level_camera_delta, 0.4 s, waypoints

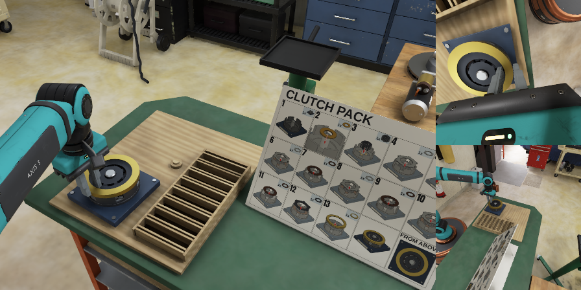R -294 641 601, 0 100 0, -55 0 -84, 21. Base. Camera 1629, -1 65 76, 100 1 0

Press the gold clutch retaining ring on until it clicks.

R505491507500500500544
